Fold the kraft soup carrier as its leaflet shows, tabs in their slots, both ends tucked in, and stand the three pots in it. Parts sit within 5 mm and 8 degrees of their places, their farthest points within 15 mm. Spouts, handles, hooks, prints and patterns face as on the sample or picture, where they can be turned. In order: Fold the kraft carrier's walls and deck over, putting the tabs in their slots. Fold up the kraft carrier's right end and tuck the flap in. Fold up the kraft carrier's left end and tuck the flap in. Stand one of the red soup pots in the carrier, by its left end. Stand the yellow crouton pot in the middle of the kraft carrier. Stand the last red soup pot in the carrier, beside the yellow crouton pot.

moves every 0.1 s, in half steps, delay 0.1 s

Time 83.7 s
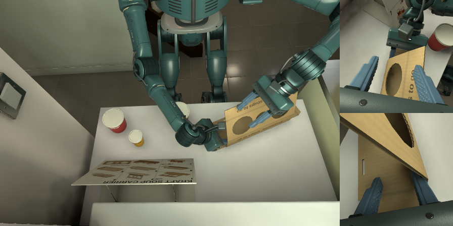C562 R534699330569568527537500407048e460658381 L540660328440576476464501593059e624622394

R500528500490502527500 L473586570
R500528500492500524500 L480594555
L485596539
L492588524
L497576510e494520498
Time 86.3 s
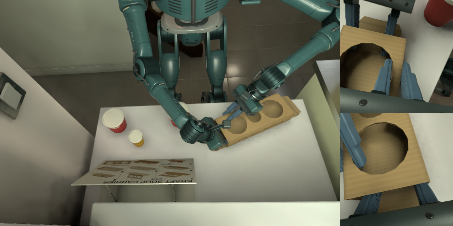C562 R535699330562575524536500407049e461657380 L534693344440576477463499593016e626633399

hold
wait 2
R498526502502500498500 L500500500
R498526502505500486500 L498494506494504496500
R496526502505500490500 L498496506
L498500506
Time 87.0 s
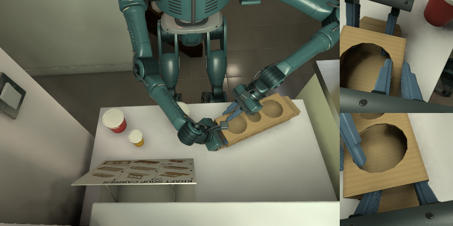C562 R535699330567570526537499407048e460658380 L534693344441577476462500593016e626633399

L498508504
L498514504
L500514502
hold
hold
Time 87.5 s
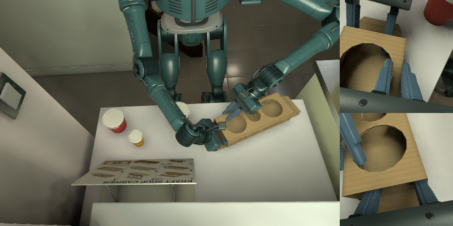C562 R535699330568568527537499407049e460658381 L534693345441577475462501593016e627633399

L500512498
L502510494
L505510490
L505510486
L507510484
L507510482
